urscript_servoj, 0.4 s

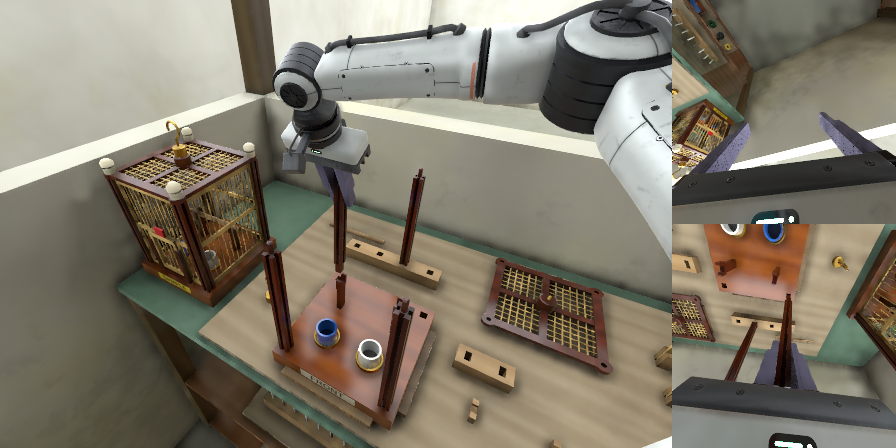R joints 113 27 -115 76 88 -86 101, 611 -266 267, 25 -35 -90, 82 58 1, 20. L joints 143 82 -90 130 101 -114 65, 340 383 430, 47 18 -87, -35 94 0, 128. Torso joints 407. Base. Head -25 37. Camera 149 -37 590, 72 -34 -60, -42 -91 0
servoj([1.9727, 0.4696, -2.0106, 1.3259, 1.5399, -1.4964, 1.7545]) # right
rq_move(216) # right
servoj([2.4896, 1.4330, -1.5679, 2.2618, 1.7690, -1.9860, 1.1423]) # left
rq_move(0) # left
set_torso([0.407])
set_base([0.000, 0.000, 0.0000])
set_head([-0.4344, 0.6467])

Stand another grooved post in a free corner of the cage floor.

servoj([1.9627, 0.4694, -2.0472, 1.3508, 1.5351, -1.4543, 1.7871]) # right
rq_move(255) # right
servoj([2.4915, 1.4296, -1.5664, 2.2582, 1.7712, -1.9885, 1.1424]) # left
set_torso([0.405])
set_base([0.000, 0.000, -0.0002])
